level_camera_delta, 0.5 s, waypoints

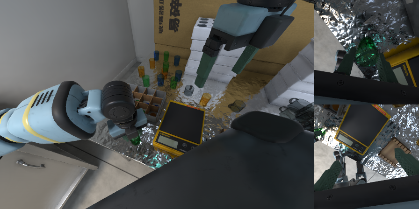R 149 150 208, 0 100 0, 90 0 43, 110. L -91 394 158, -1 100 0, 89 1 45, 43. Base. Head -26 52. Camera 473, 0 79 62, 100 0 0

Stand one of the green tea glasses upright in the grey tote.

R500500500 L503417533500500500490 B500500500
